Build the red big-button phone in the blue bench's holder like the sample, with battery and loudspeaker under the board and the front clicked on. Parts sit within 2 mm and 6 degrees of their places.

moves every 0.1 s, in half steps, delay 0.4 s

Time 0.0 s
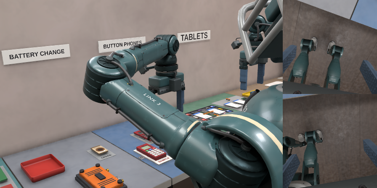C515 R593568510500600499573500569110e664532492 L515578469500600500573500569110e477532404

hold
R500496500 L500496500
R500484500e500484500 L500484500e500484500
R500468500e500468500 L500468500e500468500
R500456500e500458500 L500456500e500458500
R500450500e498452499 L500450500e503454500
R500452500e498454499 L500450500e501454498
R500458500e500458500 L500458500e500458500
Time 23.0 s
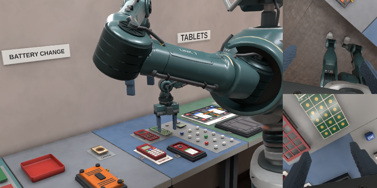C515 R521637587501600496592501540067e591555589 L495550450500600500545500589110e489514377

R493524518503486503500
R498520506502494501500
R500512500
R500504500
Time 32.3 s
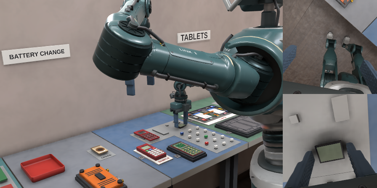C515 R543644615500600499578501563056e604553591 L495550450500600500545500589110e489514377

R500496500
R500484500500500500497
R501472496
R497466469
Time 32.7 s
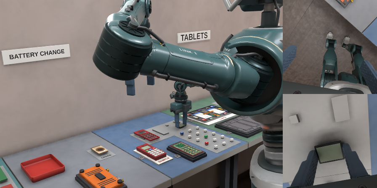C515 R543644615499600500578501563044e605553591 L495550450500600500545500589110e489514377

R491470441
R489482419502500501500
R488496405500502503500
R487502399500502503500
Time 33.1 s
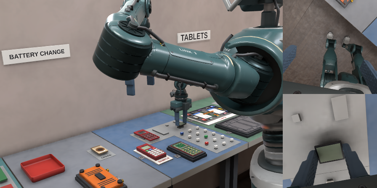C515 R544640614499600500578501562043e607551591 L495550450500600500545500589110e489514377

R486502400
R485500399500500503500
R485500399e477506499
R487502399499502502500e470508499
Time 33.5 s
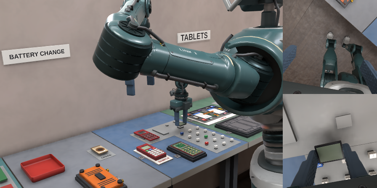C515 R541637595498600500579502562043e610550591 L495550450500600500545500590110e489514377

R488500402500502503500e464512496
R488500410
R488500420
R491504436499500502500
